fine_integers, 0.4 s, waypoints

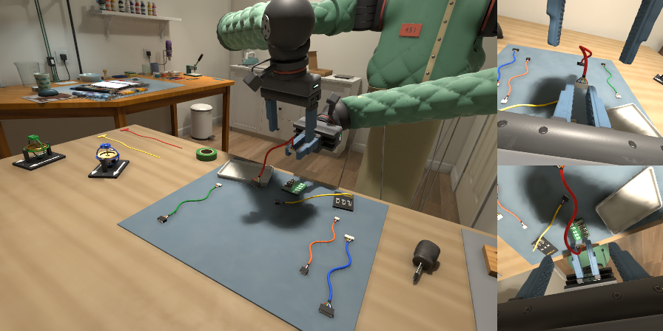R 823 -128 158, -25 3 -97, -11 -99 0, 82. L 793 -124 101, 96 -10 -26, -10 -99 0, 19. Camera 1342 119 338, -75 -50 -43, -58 81 6
82319,-12786,15841,-30949,1681,4013,8191,79311,-12375,10068,24362,-1232,18720,1894

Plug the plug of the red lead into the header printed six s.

82031,-12789,14631,-30941,1692,4004,8191,79319,-12367,10065,24363,-1227,18696,0
